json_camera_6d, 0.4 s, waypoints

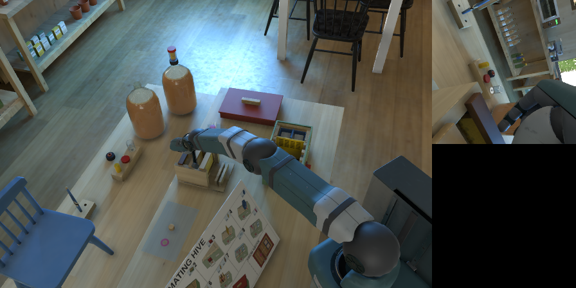R -122 30 1539, 23 26 94, -94 -20 28, 16, tips 15 25 124, 15 68 125, 6 43 74. Base. Camera 2065, -8 -67 -74
{"arm": {"position": [-0.122, 0.030, 1.539], "rotation": [-0.257, 0.946, -0.199, -0.939, -0.196, 0.283], "gripper": 0.016, "thumb": [0.015, 0.025, 0.124], "index": [0.015, 0.068, 0.125], "middle": [0.006, 0.043, 0.074]}, "base": [0.000, 0.000, 0.000]}

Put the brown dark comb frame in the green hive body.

{"arm": {"position": [-0.121, 0.030, 1.539], "rotation": [-0.258, 0.946, -0.198, -0.939, -0.196, 0.284], "gripper": 0.009, "thumb": [0.015, 0.030, 0.124], "index": [0.015, 0.064, 0.125], "middle": [0.006, 0.043, 0.074]}, "base": [0.000, 0.000, 0.000]}
